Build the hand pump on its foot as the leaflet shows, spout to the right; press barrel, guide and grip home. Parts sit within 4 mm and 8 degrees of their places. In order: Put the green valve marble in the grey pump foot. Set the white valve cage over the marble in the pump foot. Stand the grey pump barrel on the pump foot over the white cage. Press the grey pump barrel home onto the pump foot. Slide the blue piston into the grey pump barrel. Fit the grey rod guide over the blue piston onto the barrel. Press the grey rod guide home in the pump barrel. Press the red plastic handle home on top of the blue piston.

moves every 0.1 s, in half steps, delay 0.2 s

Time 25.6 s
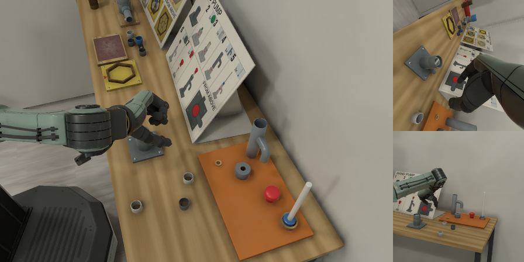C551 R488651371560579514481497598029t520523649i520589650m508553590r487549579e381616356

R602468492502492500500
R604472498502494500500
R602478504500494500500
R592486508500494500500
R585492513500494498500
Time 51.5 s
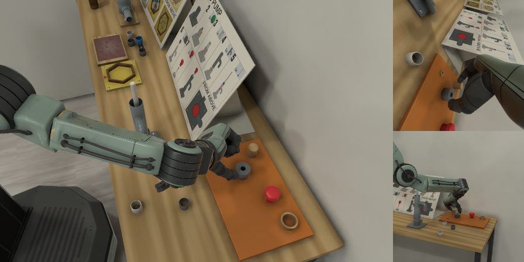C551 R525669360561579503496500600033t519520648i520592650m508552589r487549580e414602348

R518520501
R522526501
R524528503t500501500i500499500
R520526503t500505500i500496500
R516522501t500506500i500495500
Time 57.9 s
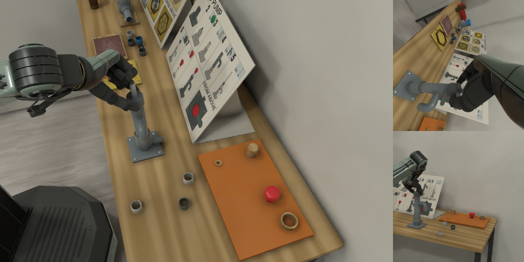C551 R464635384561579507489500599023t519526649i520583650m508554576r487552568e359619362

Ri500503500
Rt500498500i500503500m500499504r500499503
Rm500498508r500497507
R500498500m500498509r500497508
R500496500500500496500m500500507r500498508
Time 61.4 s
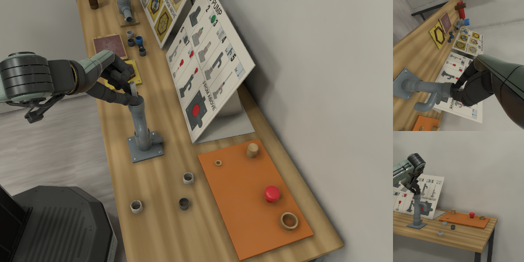C551 R464634384566574509489498599000t517543648i522568650m508553577r487550569e355619363

R502492500t500499500i500502500m500500501
hold
R500496500t500496500i499505500m500500501
Rt501492500i499509500m500500505r500499504
Rt502493500m500500506r500499506
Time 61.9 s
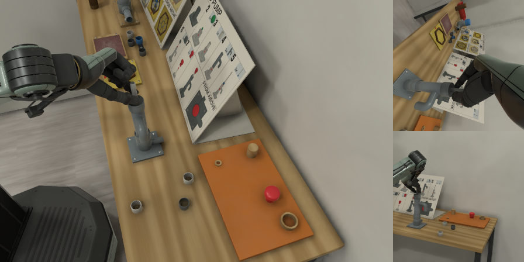C551 R464633384564576507489500599002t517540649i522570650m509553579r487550571e357619363

Rt501497500r500499506
Rt501501500i499500500m499501504r500499505
R504490502t501498500i500502500m499500503
R514472503500504500500t501494500i499505500r500500502
R538468500500508500500t500491500i499509499m500500502
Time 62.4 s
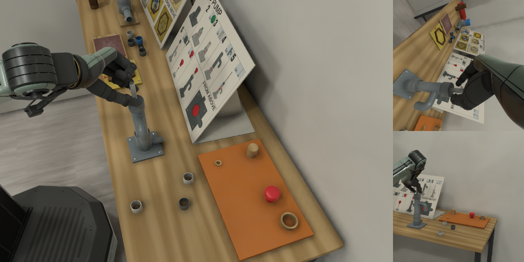C551 R464633384564577507489500599013t519534649i520579650m508553586r487548578e358619363

R568476495500514500500t500489500i499511500m500500502
R589492484500518502500m500500502
R599506474500520502500
R599518464500522500500
R594526460500522498500
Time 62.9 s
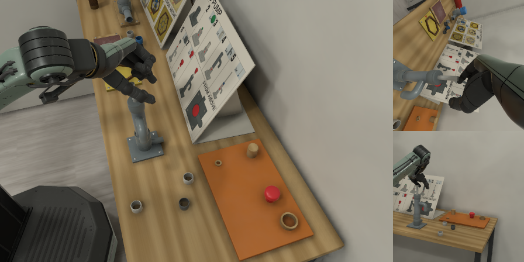C551 R484628380563577498503500600031t519522648i520591650m508553589r487548580e374618360

R590534456500522498500
R588540454500522498500
R586544454500522500500
R584548453500522500500
R582552453500522498500
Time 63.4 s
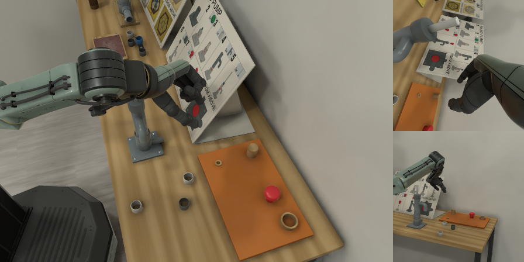C551 R509637368561578486523500597032t519521648i520591650m508553589r487548580e389614358

R580556451498522498500
R576560453500522500500
R574564453500522500500
R568564457500522498500
R559562462500520498500
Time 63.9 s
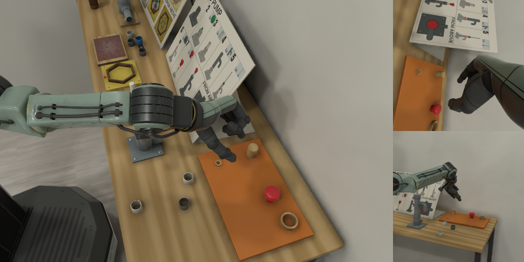C551 R529651356557578475541500591032t519521648i520591650m508553589r487548580e405608354

R547556470498516498500
R535544479498512498500
R520530487500508500500
R508516494
hold
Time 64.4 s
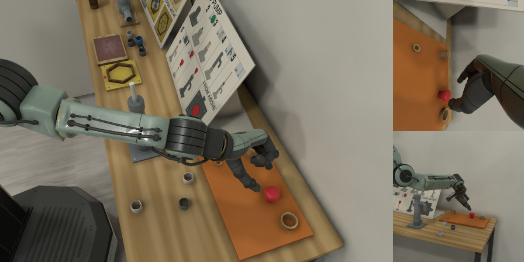C551 R542665347553578466554500584032t519521648i520591650m508553589r487548580e416601352

hold
R508512494
R518524489
R522528489
R520530489t500503500i500497499
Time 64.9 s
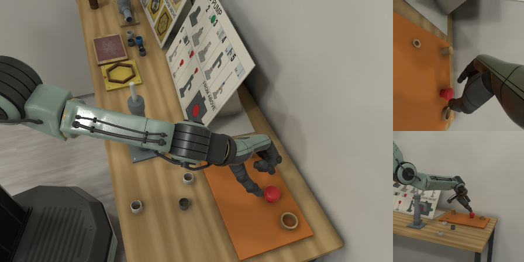C551 R544668345553578466555500584032t519521648i520591650m508553589r487548580e420598351

R516524489t500506500i500494500
R512516492
R506510496t500504500i500496500
Rt500504500i500494500
R500500498i500494500
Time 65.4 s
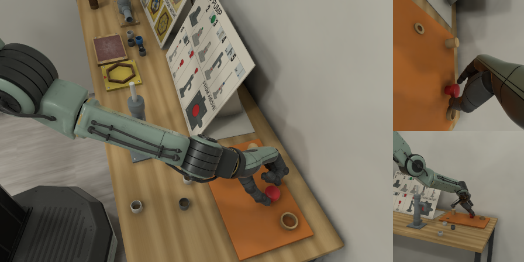C551 R549675343553578466555500584024t519526649i520586650m508553589r487548580e429590349

Rt500504500i500495500
Rt499500500i500499500
Rt500506499i501493498m500500499r500500499
R498498502t501514497i502484496m500500496r500500497
R488488506500498500500t503531490i505469489r500500496
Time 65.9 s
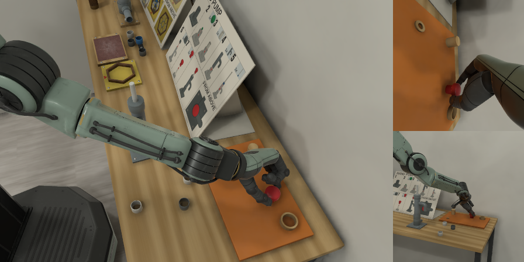C551 R549675342553578466555500584020t519529649i520582650m508553589r487548580e429590349

R478478511500496500500t506547479i509455478m500500496
R471474513500494500500t508554473i511450472m500500496r500500497
R463468516500492498500t508554473i511449471m500500496r500500497
R457466518500492500500t508554473i512447470m500500496r500500497
R455464520500492500500t507551474i512445469m500500496r500501497
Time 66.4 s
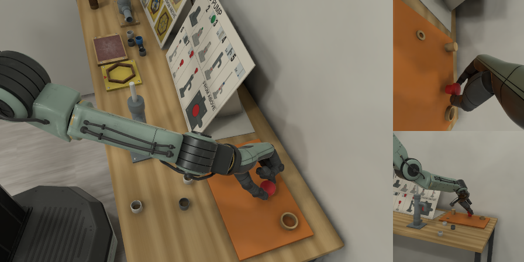C551 R543669345555578468551500586014t520534647i520581650m508553583r487549574e418600351

R451456522500490500500t506548475i512442468m500500496r500501497
R443448526500488500500
R437442529500486500500t506545477i513439467m500501497r500501497
R433436531500484500500
R431430531500484502500
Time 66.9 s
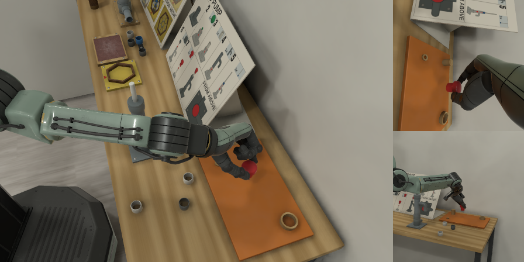C551 R529657352557577473543500590012t520538647i520585650m508553578r487550570e401610354

R431428531500484502500r500501498
R431430533502482500500
R429430533502482500500
R429430533500484502500
R429432533500484502500
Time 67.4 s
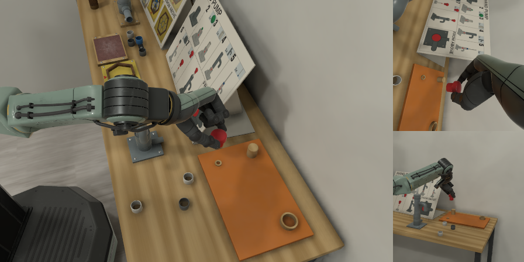C551 R508636362561577483527500596013t520538647i520585650m508554576r487551567e388614357

R425436535500484502500
R423440535500482502500
R421446537502482502500
R418452539502484502500
R416462541500484502500
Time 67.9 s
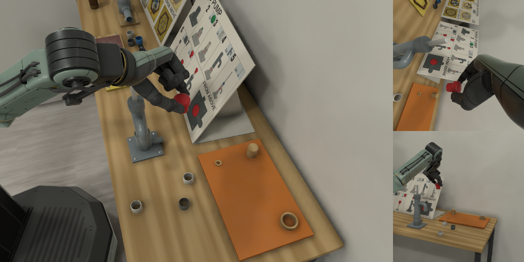C551 R489620371563577491513500599013t520538647i520585650m508554576r487551567e380617359

R416476541500484502500
R425486535502486500500
R445496526502488500500
R467500517500492502500
R486502509
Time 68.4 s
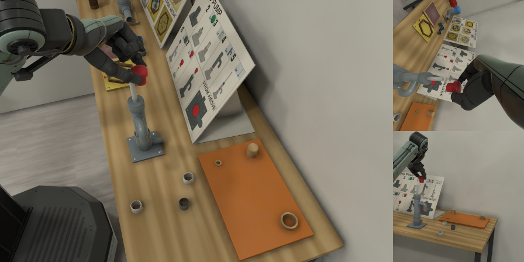C551 R467612381564577500500500600013t520538647i520585650m508554576r487551567e368618361

Rt505544477
hold
hold
R502504496504500502500
R504510492504500504500
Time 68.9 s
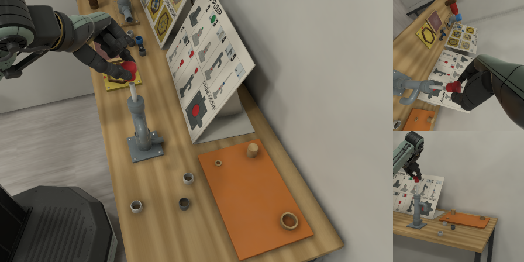C551 R465613383563578501498500600013t520538647i520585650m508554576r487551567e367618361

R504510494502500504500
R502508498
R500508500
R500512500
R500520500
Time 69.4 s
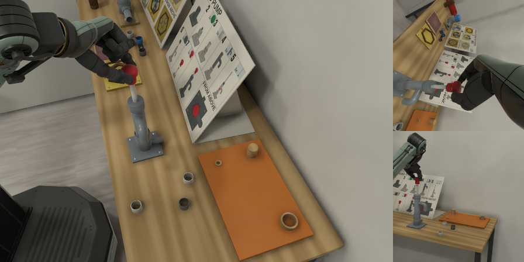C551 R465615382561579503498498600013t520538647i520585650m508554576r487551567e367618361

R498526500
R498530500
R500532500
R500536500
R500544500t509546476i513440470
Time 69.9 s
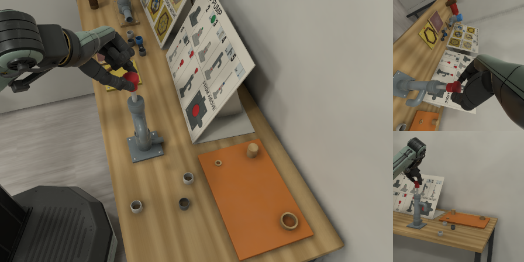C551 R465621382562579503498498600012t518538646i519586650m508554576r487551567e363619362

R502542500
Rt515544477
Rt509539478i511445472
hold
Rt506530485i508457482
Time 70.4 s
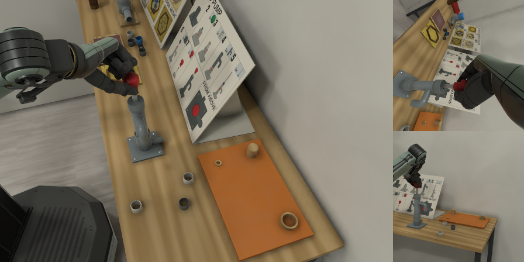C551 R466626382562579504498497600003t516546644i520581648m508554576r487551567e360619362

R498502502t502511496i502484496
R500500502t501500500i500501500
R500500500t500501500
R496498498t500503499i500499499
R484484499t500503499i500498500
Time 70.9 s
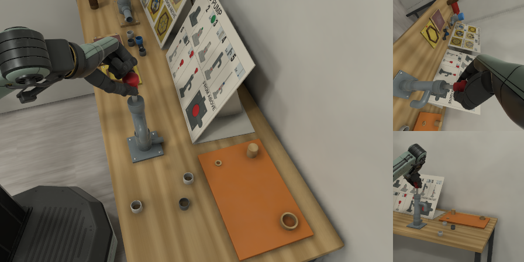C551 R466626382561579504498497600006t516543645i520582649m508554576r487551567e361619362

R470466499t500501499i501500500
R466450499t500497499i500503500
R476438499498500502500t502484502i500511501m500499506r500498505
R500426500498498504500t503473503i499515501m500500507r500497508
R520420501498498506500t503478503i499512501m500500507r500497508
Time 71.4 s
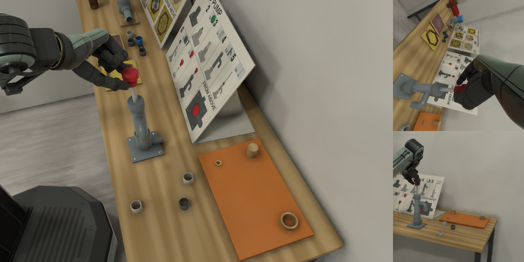C551 R460618382561579503498498600009t516541645i520585649m508554576r487551567e361619362

R524434501498500508500m500500507r500499507
R518456501t501496501i500501500m500499506r500500505
R508476502498500502500i500499500m500499505
R500492500i500498500
Ri500498500r500500501
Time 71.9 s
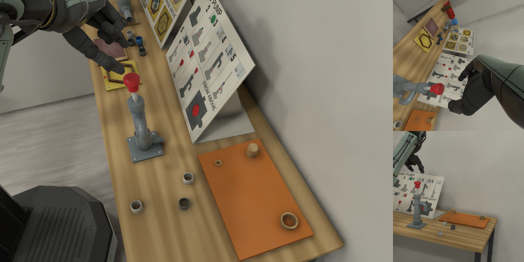C551 R463601382557582502498500600040t519517648i519599650m508553588r487548578e380617359

Ri500498500
hold
R500500500
hold
hold
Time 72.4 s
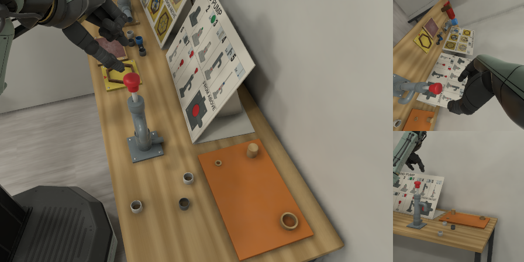C551 R463601382557582501497500600039t519516649i519596650m508552589r487548580e380617359

hold
hold
hold
hold
hold
